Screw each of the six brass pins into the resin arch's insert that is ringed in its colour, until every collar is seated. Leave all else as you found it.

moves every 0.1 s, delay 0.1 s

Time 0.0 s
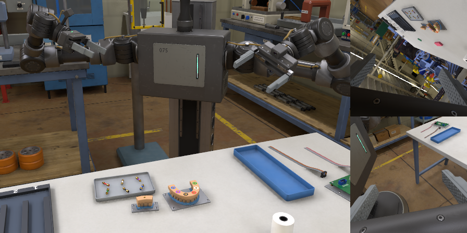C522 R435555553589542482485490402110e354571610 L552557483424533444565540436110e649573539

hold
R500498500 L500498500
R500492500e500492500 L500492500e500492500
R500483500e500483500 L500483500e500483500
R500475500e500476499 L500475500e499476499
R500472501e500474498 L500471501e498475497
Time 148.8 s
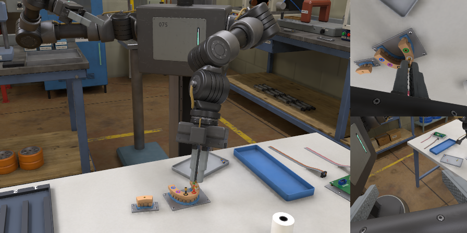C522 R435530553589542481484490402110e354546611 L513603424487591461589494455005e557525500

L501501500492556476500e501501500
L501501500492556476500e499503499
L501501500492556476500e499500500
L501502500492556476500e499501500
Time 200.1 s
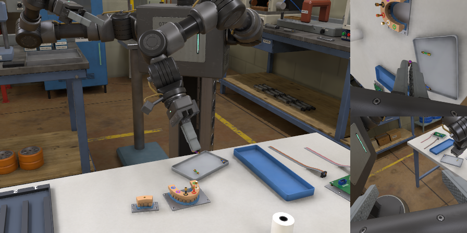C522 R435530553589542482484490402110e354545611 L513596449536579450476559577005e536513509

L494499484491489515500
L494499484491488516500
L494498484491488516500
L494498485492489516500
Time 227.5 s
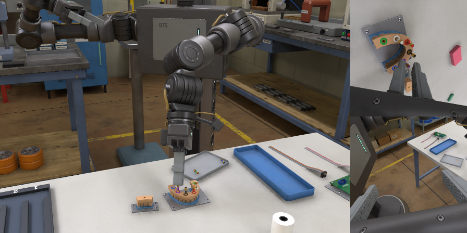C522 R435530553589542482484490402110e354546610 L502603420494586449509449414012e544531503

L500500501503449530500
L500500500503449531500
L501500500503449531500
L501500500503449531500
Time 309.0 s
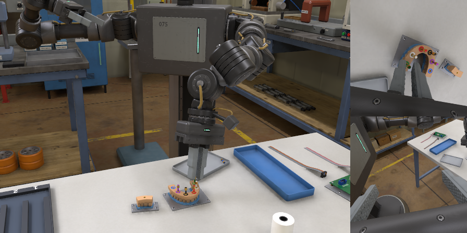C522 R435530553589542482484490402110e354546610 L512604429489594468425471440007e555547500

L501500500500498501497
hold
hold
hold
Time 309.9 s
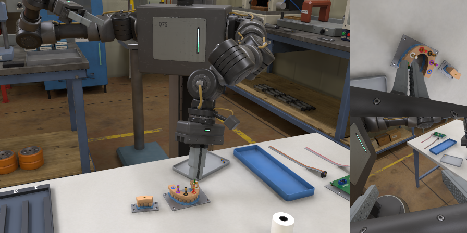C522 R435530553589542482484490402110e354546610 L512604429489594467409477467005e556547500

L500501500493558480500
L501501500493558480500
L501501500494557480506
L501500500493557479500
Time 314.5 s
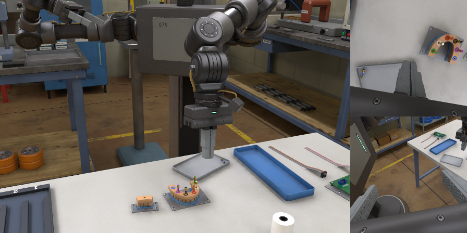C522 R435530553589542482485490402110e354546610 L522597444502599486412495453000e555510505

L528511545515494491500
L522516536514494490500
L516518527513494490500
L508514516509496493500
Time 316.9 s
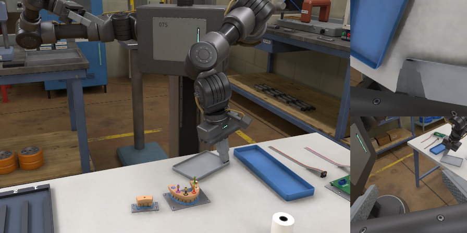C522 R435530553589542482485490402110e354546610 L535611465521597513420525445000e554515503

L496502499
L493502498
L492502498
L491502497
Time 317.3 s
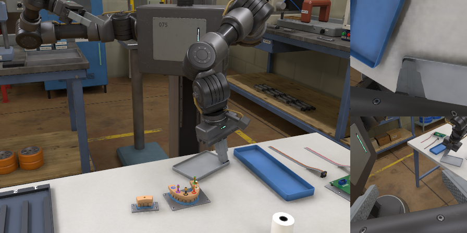C522 R435530553589542482484490402110e354546610 L533611465521597513420525445000e551517504

L491502498
L492502498
L494502499
L497502499
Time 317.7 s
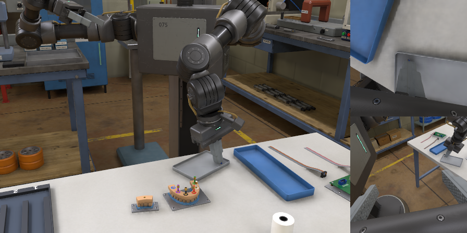C522 R435530553589542482484490402110e354546610 L530612464521597513420525445000e547518504

L499501499
L500497500
L501493500499501501513
L502491500497504504500
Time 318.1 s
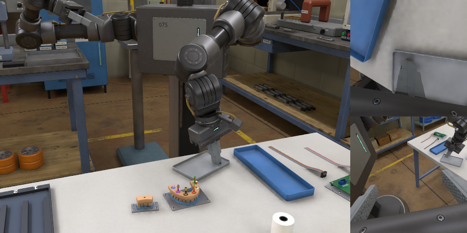C522 R435530553589542482484490402110e354546610 L529611464521597514420525445000e548517504

L503493500496507508500
L504494499495508511500
L504495499495509511500
L503495499494509511500
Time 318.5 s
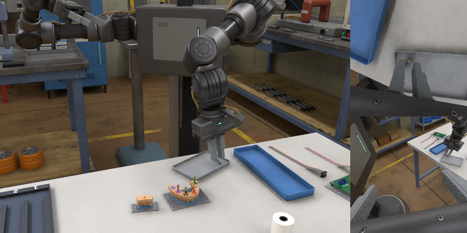C522 R435530553589542482485490402110e354546610 L530609463511599507413513452013e561511503

L503495500495509510500
L502496501496505507500
hold
L500500500500500501500
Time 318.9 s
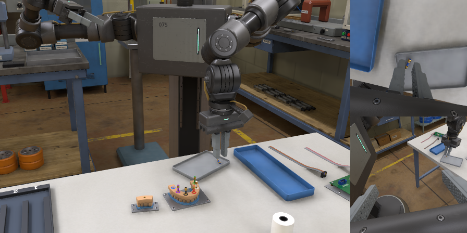C522 R435530553589542482485490402110e354546610 L531607464500600500408500460013e571509504

hold
hold
L499503502500501500500
L498506503
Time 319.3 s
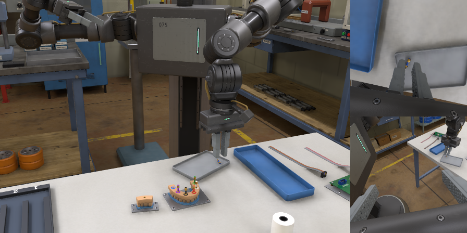C522 R435530553589542482484490402110e354546610 L531607463500600500408500460013e571509504

L498509503500502500500
L499510502
L499510501
L500509501
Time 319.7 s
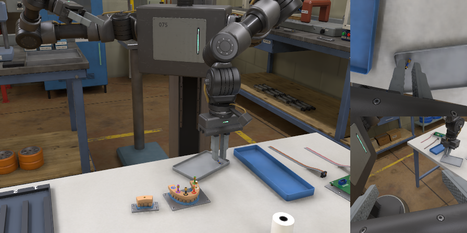C522 R435530553589542482485490402110e354546610 L530611464500600500408500462013e571511503

L500506500
L500505500
hold
hold
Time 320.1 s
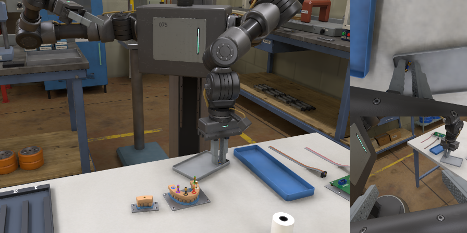C522 R435530553589542482485490402110e354546610 L530613464500600500408500462013e571512503

L500501500500500500496
hold
L500501500500500500496
L501500500500500500497
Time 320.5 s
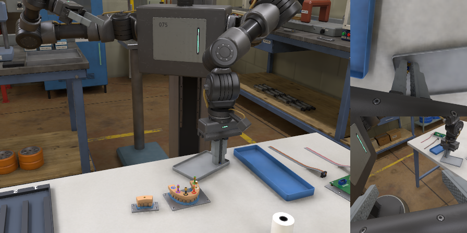C522 R435530553589542482485490402110e354546610 L530613464500600500408500462008e571513503

hold
hold
hold
L500501500500500500497
L500501500500500500504
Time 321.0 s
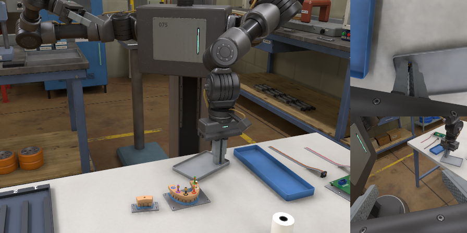C522 R435530553589542482484490402110e354546610 L530613464500600500408500462005e571513503

hold
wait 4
L500499500500495500500
L500497500500486500500
L500497500500469500500
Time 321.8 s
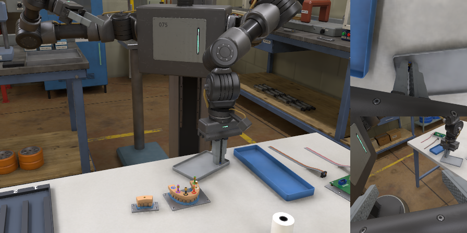C522 R435530553589542482485490402110e354546610 L530613464500600500411500455005e571513503

L500498500500453500500
L500499500500443500500e511521494
L500500500500441500500
L501500500500441500500
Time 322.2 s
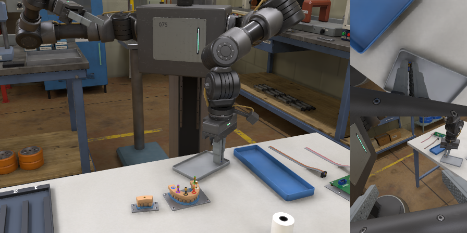C522 R435530553589542482484490402110e354546610 L530612464500600500460500408005e575519501

L500500500500441500500e503510498
L500500501500440500500
L500501500500441500500
L500502500500441500500e501509498
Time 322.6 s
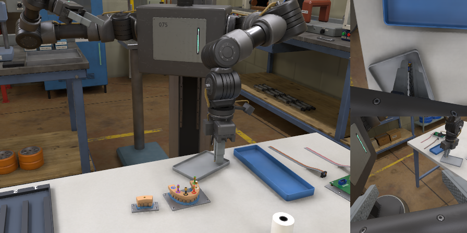C522 R435530553589542482484490402110e354546610 L530612465500600500528500404005e576522500

L500503500500445500510e499503499
L499502501500462500508
hold
L500500500
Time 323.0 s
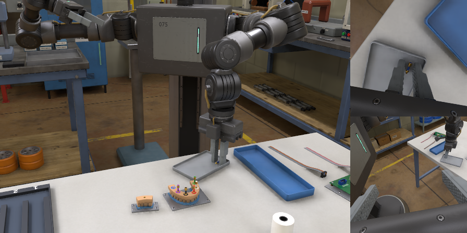C522 R435530553589542482485490402110e354546610 L530613465500600500578500438013e577524500

L501500499499500501500
L501499500495500504500
L500498500489500508500
L501498500486500511500
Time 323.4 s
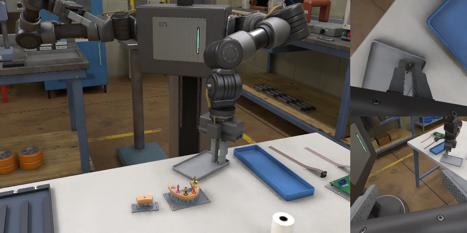C522 R435530553589542482485490402110e354546610 L530613464495600494579500439013e583524500

L500497500485500512500
L500498501485500512500
L500497500485500512500
L500497500485500512500
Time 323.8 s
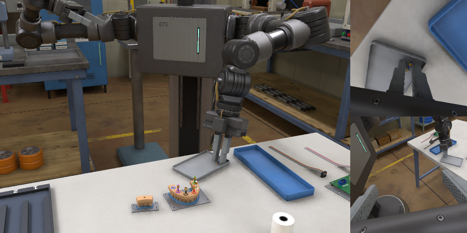C522 R435530553589542482485490402110e354546610 L530612464480594474579500439013e598527503

L500497500485500512500
L500498500486500511500e531512511
L500498500486500511500
L500497500485500511500
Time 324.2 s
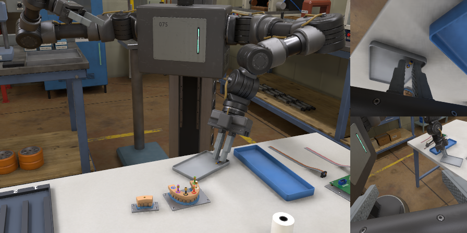C522 R435530553589542482485490402110e354546610 L530611464468585459579500439013e608531506

L500497501486500511500
L501498501491500508500
hold
L500500500499501501500
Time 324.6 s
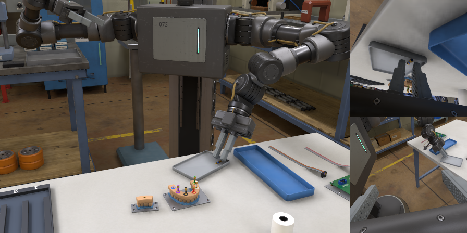C522 R435530553589542482485490402110e354546610 L531610464459574447579500439013e618537511

L499500500
hold
hold
L500501498499507500500
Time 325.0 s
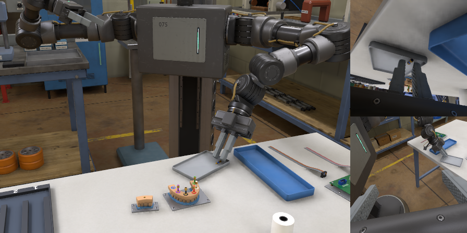C522 R435530553589542482485490402110e354546610 L530610464458573447579500438013e619538511

L499502497499514500500
L499503497499513500500
L500503499500506500500
hold
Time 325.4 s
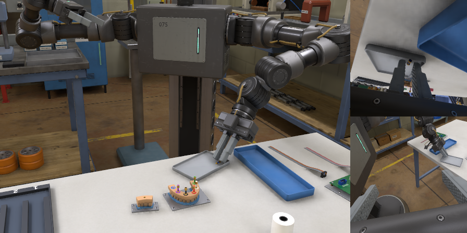C522 R435530553589542482485490402110e354546610 L530611464451573452569500428013e622539513

hold
hold
L500501500500500500496
hold
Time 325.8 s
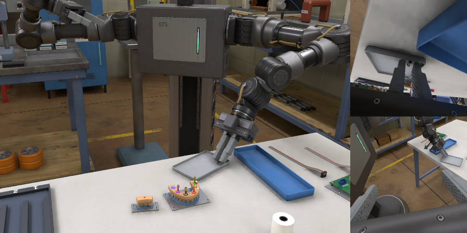C522 R435530553589542482484490402110e354546610 L530611464451573452570500428013e622540513

L500500500500500500496
L500500500500500500497
hold
hold
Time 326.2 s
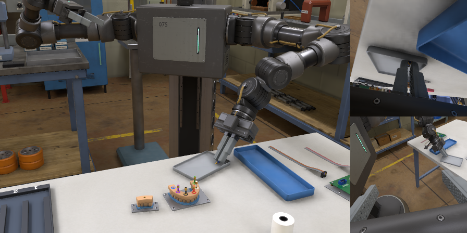C522 R435530553589542482484490402110e354546610 L530611464451573452570500428005e622540513

hold
L500501500500500500497
hold
hold
L500495500500500500504
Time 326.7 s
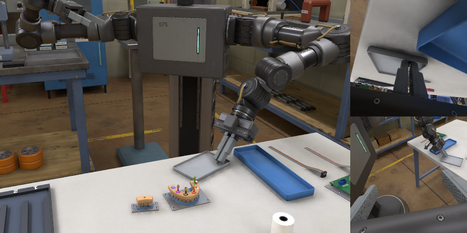C522 R435530553589542482485490402110e354546610 L530611464451573452570500428004e622540513

L500489500
L500478500
L500473500502497502500e500481501
L500478500511483511500
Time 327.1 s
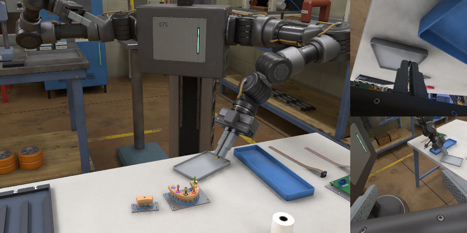C522 R435530553589542482485490402110e354546610 L530605464451573452570501429005e622536513

L500489500522468521500
L500496500529457528500
L500498499530455529500
L500498500530454530500e500503500
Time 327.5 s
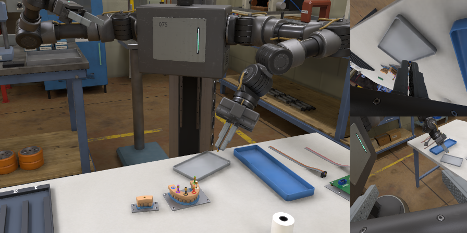C522 R435530553589542482485490402110e354546610 L530602464451573452587543477005e623536513

L500498500530454530500
L500498500531455530500
L500498500531455530500
L500498500530455530500
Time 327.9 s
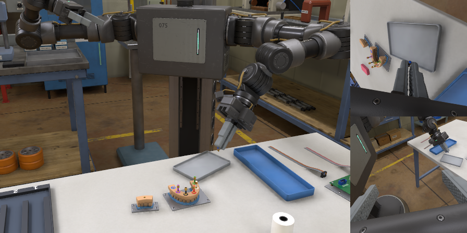C522 R435530553589542482484490402110e354546610 L530601464451573453555568548005e623538514

L500497501530454530500
L500497500531454530500e500502499
L500498500531454530500
L500498500531454530500
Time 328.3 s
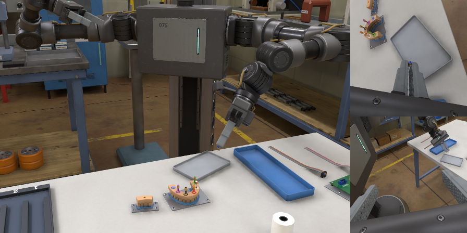C522 R435530553589542482485490402110e354546610 L530600464451573452487548587005e623539514

L499498499529456528500
L493494492520465520500
L487492483509474511500e477493485
L479491475503480504500
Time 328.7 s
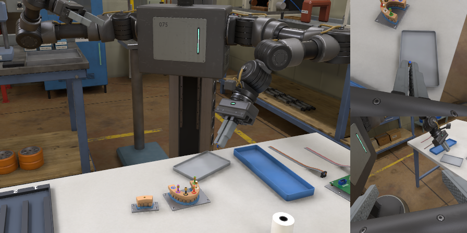C522 R436530553589542482485490402110e354546610 L529598462453573451440514579005e622541513

L474492468501481503500
L470494462501482503500
L468495458500482503500
L468497458500482503500e443496481
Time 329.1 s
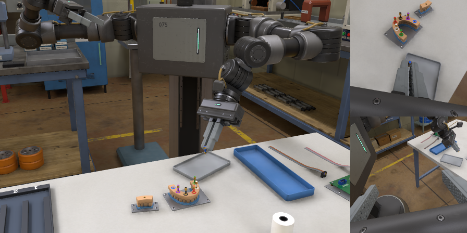C522 R435530553589542481484490402110e354546610 L517596447465572441420509559005e601538503

L467498458499482504500
L469499460499482504500
L471501463499482504500
L476505469498482505500
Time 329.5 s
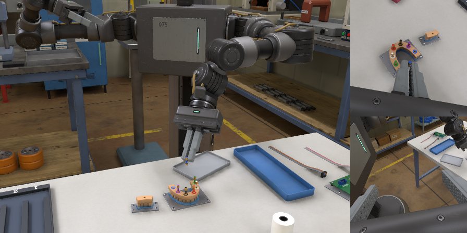C522 R435530553589542482484490402110e354546610 L505595431476571434408504538005e579538498

L482509477497483505500
L490513487498489503500
L496514495e488507500
L501514499
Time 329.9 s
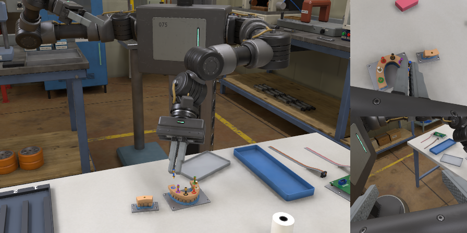C522 R435530553589542482484490402110e354546610 L500600425484569429403501523005e568542498

L501511500
L501507500
L500503500
hold
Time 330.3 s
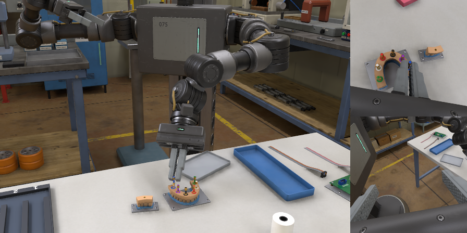C522 R435530553589542482485490402110e354546610 L500603425484568429403501523005e568543498

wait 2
L500502500500499500500
L499504501
L499504501
L499504501
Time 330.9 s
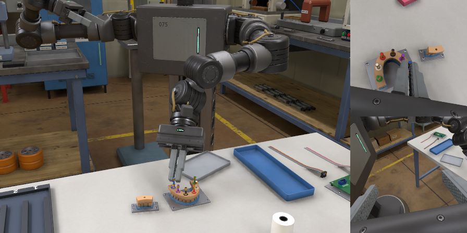C522 R435530553589542482484490402110e354546610 L500603425484568429402501522005e568544498

L500503500
L500503500
hold
hold
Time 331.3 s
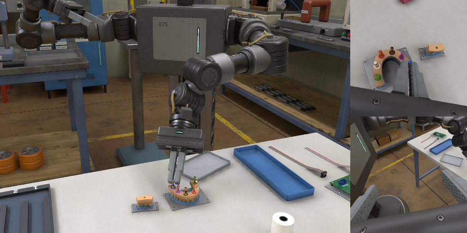C522 R435530553589542482485490402110e354546610 L499605425484568429402501522005e568545498

hold
L500500500500500500510
L500500500500500500508
hold
hold
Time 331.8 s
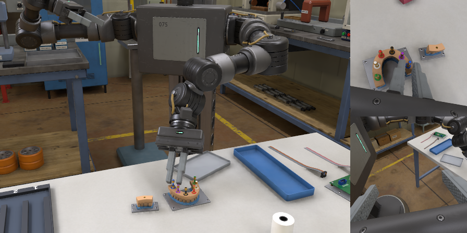C522 R435530553589542482485490402110e354546610 L499605425484568429402501522013e568545498

L500499500501501500500
L500498499506501500500
L500497498512502500500
L500496498516503499500
L500497499517503499500
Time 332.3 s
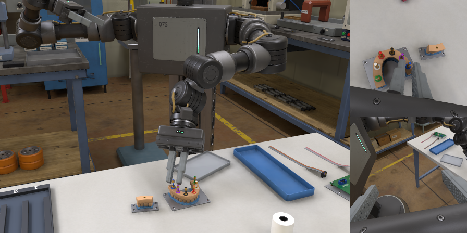C522 R435530553589542482484490402110e354546610 L499604425483573434403499523013e566544498

L500496499517503499500
L499496499516503499500
L499497500511502500500
hold
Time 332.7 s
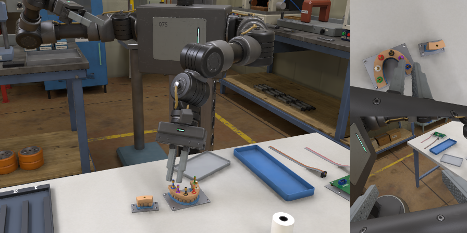C522 R435530553589542482484490402110e354546610 L499603424482587455404494527013e552538500

hold
hold
hold
hold
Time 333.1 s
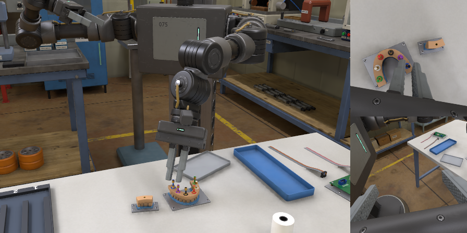C522 R435530553589542482485490402110e354546610 L499603424482588457404493527013e552538500

L500501500
L500502500500500500497
L500502500500501499497
L500501500500502499500
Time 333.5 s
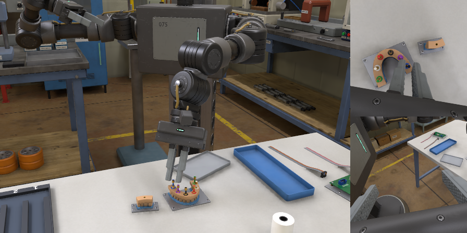C522 R435530553589542482485490402110e354546610 L499603424482588457404494527009e552538500

L500500500500502499497
hold
hold
L500499500500500500497
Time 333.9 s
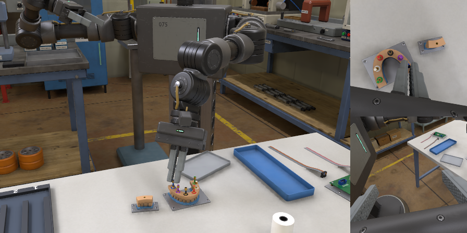C522 R435530553589542482484490402110e354546610 L499603424482588457405495529005e551538500

hold
hold
L500499500500500500506
L500499500499503499500
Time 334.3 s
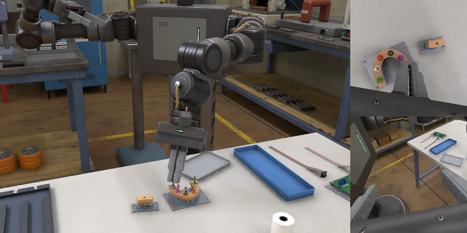C522 R435530553589542482484490402110e354546610 L499603424482588457405495529004e551538500

L500500500496520491500
L500500500492538482500
L500500500489550476500e502488500
L501500500489553474500
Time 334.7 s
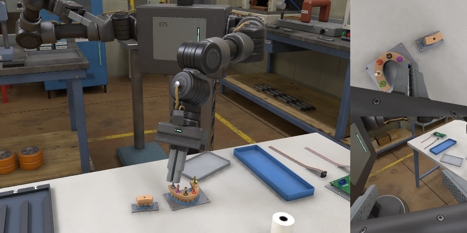C522 R435530553589542482485490402110e354546610 L499603424481588457414507551005e551537500

L501500499489553473500
L500500499488553473500
L500500500488553474506
L500500500489553474500
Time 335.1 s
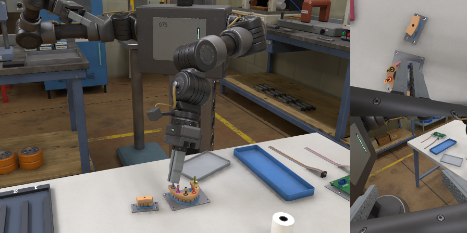C522 R435530553589542482484490402110e354546610 L499603424482588457485541590006e551531501

L500500500489553474500e497483503
L500500500489553474500e497489502
L500500500489553474500
L500500500489553474500e500500500
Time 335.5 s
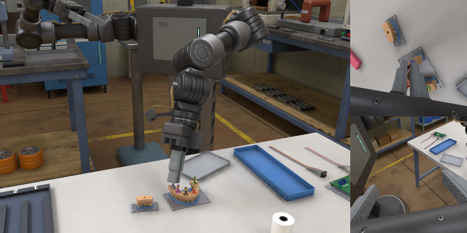C522 R435530553589542482485490402110e354546610 L499603424482588457551546572007e550527502

L500500500489553474500e502501500
L500500500489553474500e502501500
L500500500489553474500e501500500
L500500501489553474500e501499500
